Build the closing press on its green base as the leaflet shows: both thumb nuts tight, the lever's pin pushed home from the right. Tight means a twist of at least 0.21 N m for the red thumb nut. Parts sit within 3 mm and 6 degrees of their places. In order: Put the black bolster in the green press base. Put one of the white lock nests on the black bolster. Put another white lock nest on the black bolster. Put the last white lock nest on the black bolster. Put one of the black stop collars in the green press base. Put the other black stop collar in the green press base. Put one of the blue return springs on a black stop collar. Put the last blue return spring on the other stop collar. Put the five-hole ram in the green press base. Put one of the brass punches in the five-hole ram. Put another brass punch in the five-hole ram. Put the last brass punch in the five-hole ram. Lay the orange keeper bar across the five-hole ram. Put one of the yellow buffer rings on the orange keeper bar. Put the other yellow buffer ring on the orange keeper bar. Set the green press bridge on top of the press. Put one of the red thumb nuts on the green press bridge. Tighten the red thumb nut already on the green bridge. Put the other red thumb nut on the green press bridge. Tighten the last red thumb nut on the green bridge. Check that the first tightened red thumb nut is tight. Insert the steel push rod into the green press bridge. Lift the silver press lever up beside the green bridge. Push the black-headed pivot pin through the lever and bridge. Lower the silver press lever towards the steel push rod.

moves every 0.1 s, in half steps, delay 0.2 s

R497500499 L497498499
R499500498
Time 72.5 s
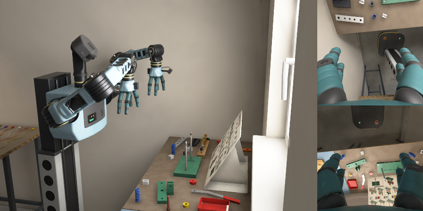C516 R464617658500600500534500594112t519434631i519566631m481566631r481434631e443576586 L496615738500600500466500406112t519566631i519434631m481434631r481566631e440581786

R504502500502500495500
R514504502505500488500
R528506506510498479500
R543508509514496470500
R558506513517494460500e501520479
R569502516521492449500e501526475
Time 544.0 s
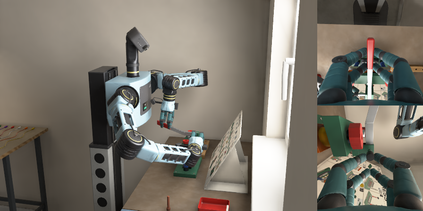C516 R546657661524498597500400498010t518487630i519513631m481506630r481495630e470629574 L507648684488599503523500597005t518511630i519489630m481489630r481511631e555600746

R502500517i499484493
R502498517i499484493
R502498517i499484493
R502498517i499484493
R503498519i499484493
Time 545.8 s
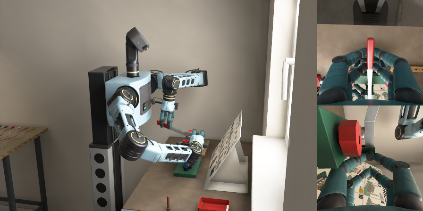C516 R548657667524498597500400498010t518487630i519513630m481506630r481495630e474631576 L507648684488599503523500597005t518511630i519490630m481489630r481511631e555600746

Rt500496500i500504500m500504500r500496500
Rt500492500i500507500m500511500r500488500
Rt500490501i500507500m500511501
Rt500490501i500503500m500510501r500490501
R499498503t500492501
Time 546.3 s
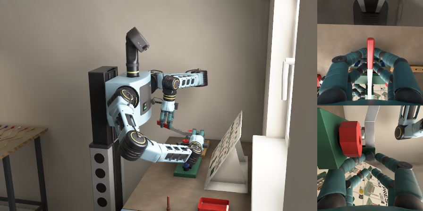C516 R547657667524498597500400498020t518482630i519519631m481512630r481488630e473632576 L507648684488599503523500597005t518511630i519490630m481489630r481511631e555600746

Rt500494501
Rm500502500r500498500
hold
Rt500498501
Rt500499501
hold
R498500501t500500501
R494500489
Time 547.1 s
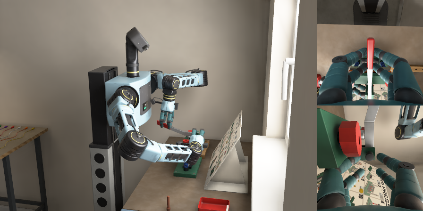C516 R547657667524498597500400498030t518475631i519521631m481520631r481480631e473631576 L507648684488599503523500597005t518511630i519490630m481489630r481511631e555600746

R491498478t501501500
R491498473498500501500t500504499
R491498478t500505499
R494498488
hold
hold
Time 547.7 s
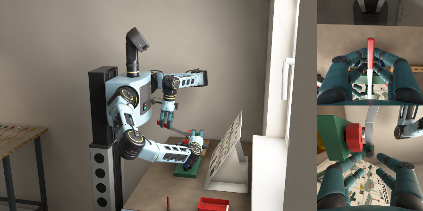C516 R546657663524499597500400499027t519477631i519521631m481521631r481480631e471630574 L507648684488599503523500597005t518511630i519490630m481489630r481511631e555600746

hold
R498500501497500499500t500505500i500496500m500495500r500505500
hold
R499498503i500496500
R499498503500500500500t500505500i500496500m500495500r500505500
Rt500505500i500496500m500495500r500505500
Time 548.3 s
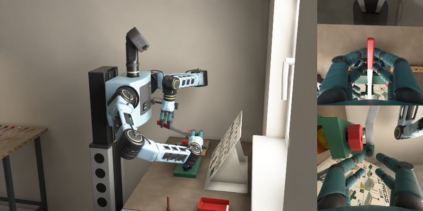C516 R546657662524499597500400499020t519483631i519518631m481518631r481482631e470629574 L507648684488599503523500597005t518511630i519490630m481489630r481511631e555600746

Rt500505500i500496500m500495500
Rt500505500i500496500m500495500r500505500
Rt500505500i500496500m500495500r500505500
Rt500505500i500496500m500495500r500505500
Rt500505500i500496500m500495500r500505500
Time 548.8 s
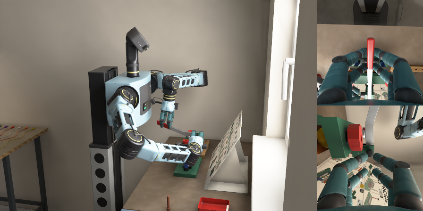C516 R546657662524499597500400499008t519489631i519513631m481511631r481488631e471629574 L507648684488599503523500597005t518511630i519490630m481489630r481511631e555600746

Ri500496500m500496500r500505500
Ri500496500
Ri500499499m500498499r500502499
Rt500507497i500490496m500488495r500511495
Rt500508496i500489495m500487494r500512494
Rt500504498i500495498m500493497r500506497
hold
R499500507t500503499m500495498r500505498
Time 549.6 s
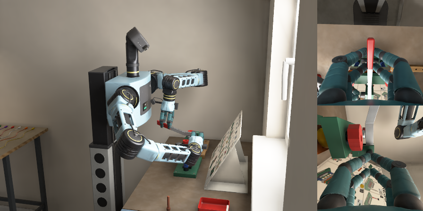C516 R546657662524499597500400499000t519496631i519508631m481506631r481494631e471629574 L507648684488599503523500597005t518511630i519490630m481489630r481511631e555600746

R502500512t500503499
R501498515
R501498515i500496498
R501498515m500495497r500505497
R501498515t500505497i500492496m500492495r500509495
R499498503t500513493i500480489m500480488r500521488
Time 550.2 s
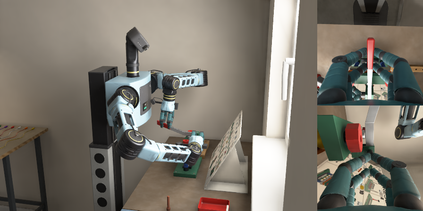C516 R546657663524499597500400499000t519496631i519508631m481506631r481493631e471630574 L507648684488599503523500597005t518511630i519490630m481490630r481511631e555600746

Rt500519487i500470479m500470478r500530478
R498498501t500519487i500470479m500470477r500530477
Rm500471478r500529478
Rt500517488i500472479m500472478r500528478
Rt500516489i500473480r500527479
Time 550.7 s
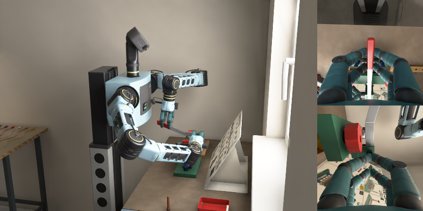C516 R547657664524500597500400499000t519497629i519507630m481505630r481495630e472630575 L507648684488599503523500597005t518512630i519490630m481489630r481511631e555600746

R495498491t500514490i500476482m500475481r500524481 Lt500491497i500517492m500520489r500480490
R489496470t500502496i500489492m500489491r500510491 Lt500498500i500503499m500504499r500496499
R483488441t500485501i500509500m500511500r500489500 Lt500502500i500498500m500498500r500502500
R477472417t500477503i500520503m500522503r500478503 Lt500503500i500496500m500496500r500504500
R476460411m500522503 Lt500507500i500492500m500492500r500509500
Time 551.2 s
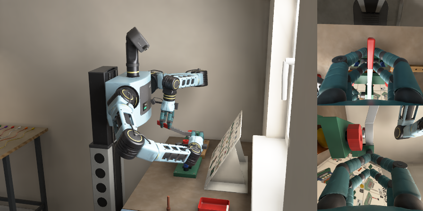C516 R546657661524500597500400499000t519495628i519506628m481505628r481494628e470629574 L507648684488599503523500597008t518513631i519489631m481488631r481512632e555600746

R478458423t500489502i500514503m500515503r500486503 Lt500509500i500491500m500491500r500509499
R482466444t500498500i500505501m500505500r500495500 Lt500505500i500493500m500494500r500506499
R491478469t500502500i500500501r500501500
Ri500499500m500498500 L499490503i500499500
Rt500502500i500498500m500498500r500502500 L503466501
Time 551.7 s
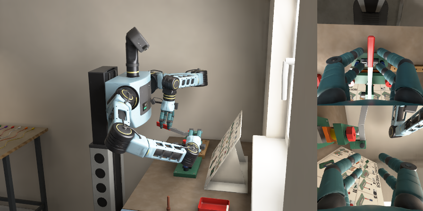C516 R542650645524500597500400500034t519475631i519525631m481525631r481475631e462621570 L507647684489599503523500597025t518521630i519479631m481480631r481521631e555600746

Rt500502500m500498500r500502500 L504436500
Ri500498500m500498500r500502500 L507406501
L507394501
Rt500501500m500498500 L505404502
Ri500499500r500501500 L504426503
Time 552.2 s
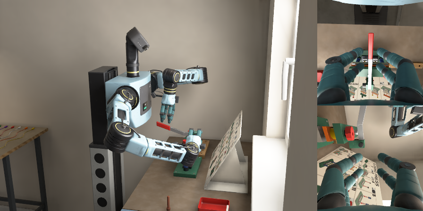C516 R542650644524499597500400499029t519478631i519523631m481523631r481477631e461621570 L509637683489599503523500597025t518521630i519479631m481479631r481521631e554597746

L502456504
Rt500501500i500499500m500499500r500501500
Ri500499500r500501500
hold
hold
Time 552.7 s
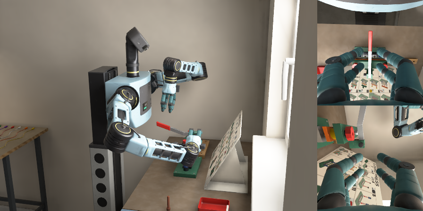C516 R542650644524499597500400499027t519479631i519521631m481521631r481479631e461621570 L509625683489599503523500597025t518521630i519479631m481479631r481521631e553591745

hold
hold
hold
hold
hold
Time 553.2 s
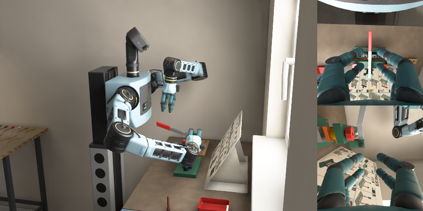C516 R542650644524499597500400499026t519479631i519521631m481521631r481479631e461621570 L509625683489599503523500597025t518521630i519479631m481479631r481521631e553591745

hold
hold
hold
hold
hold
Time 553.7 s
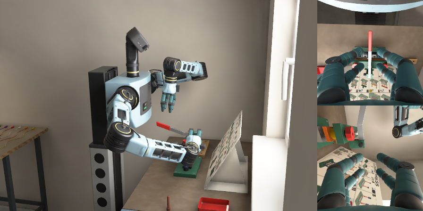C516 R542650644524499597500400499026t519479631i519521631m481521631r481479631e461621570 L509625683489599503523500597025t518521630i519479631m481479631r481521631e553591745

done
